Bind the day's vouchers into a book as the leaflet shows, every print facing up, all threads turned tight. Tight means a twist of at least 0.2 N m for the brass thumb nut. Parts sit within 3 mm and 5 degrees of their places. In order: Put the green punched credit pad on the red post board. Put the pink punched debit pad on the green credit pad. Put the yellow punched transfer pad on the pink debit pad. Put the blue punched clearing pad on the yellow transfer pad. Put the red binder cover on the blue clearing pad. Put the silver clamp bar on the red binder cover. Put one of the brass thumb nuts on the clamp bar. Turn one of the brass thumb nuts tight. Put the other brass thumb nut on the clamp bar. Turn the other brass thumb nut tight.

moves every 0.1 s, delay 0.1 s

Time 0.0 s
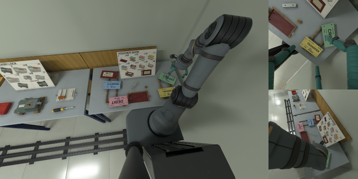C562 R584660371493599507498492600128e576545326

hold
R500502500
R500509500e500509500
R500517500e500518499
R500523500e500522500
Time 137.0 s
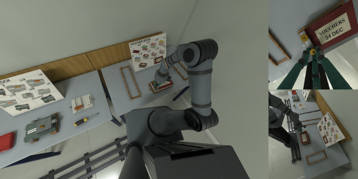C562 R552682355500600500587500549023e563561321

hold
hold
R501500500500477500510
R501500500500453500500
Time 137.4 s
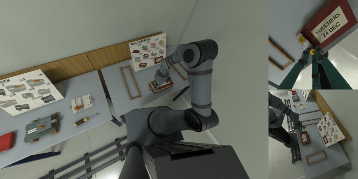C562 R552682355500600500591500541023e564561321

R500500500500446500500
R499500500499446500500e499498501
R500500500499445500500
R500500500500445500500
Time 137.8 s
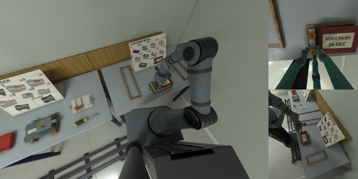C562 R552682355500600500537500593034e563560322

R500500500500446501500
R500500500499446501500
R500500500499445500500
R500500500500446500500
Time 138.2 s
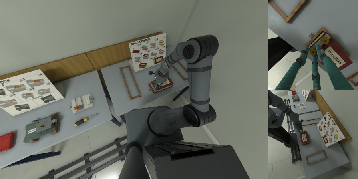C562 R552682355500600500456500590034e563559324

R500500500500446500500e499500501
R500500500499446500500
R500500500499446501500
R500500500500445501500
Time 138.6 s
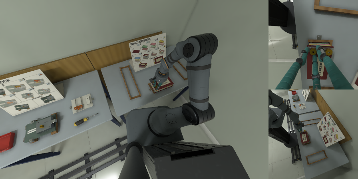C562 R552682355501600500404500527034e562558326

R500500499500445500500
R500500500500446500500
R500500500499446500500e500500502
R500500501499446500500
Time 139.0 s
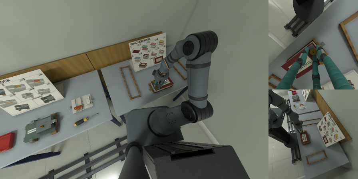C562 R552682355500600501416500446034e562557327

R500500500500446500500
R500500500500446500500
R500500500499446500500
R500500500499446500500
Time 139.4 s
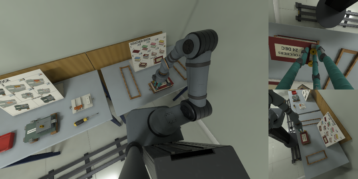C562 R552682355500600501483501401034e562556328

R500500500500445500500e500501500
R500500500500445500500
R500500499500446500500
R500501500499446500500
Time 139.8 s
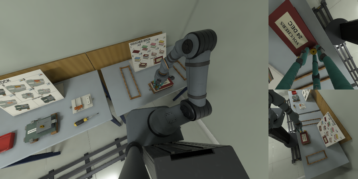C562 R552682355500600500562500422034e561557329

R500500500499446500500
R500500500500450501483e501499500
R500500500500469501500
R500500500500494500500
